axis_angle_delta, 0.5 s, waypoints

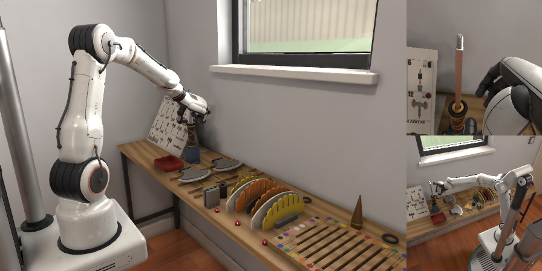R 642 390 209, 13 44 -89, 97 -25 2, 28, tips 23 32 155, 23 101 156, 9 62 105, -14 57 94, -31 57 83. Base. Camera -49 -785 555, 51 81 -29, 84 -55 -4

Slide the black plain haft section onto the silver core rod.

position: -0.7 -2.8 0.1; rotation: -0.53 0.76 0.38 0.2; gripper: 2.8; thumb: 0.0 0.0 0.0; index: 0.0 0.0 0.0; middle: 0.0 0.0 0.0; little: 0.0 -0.1 0.1
base: 0.0 0.0 0.0
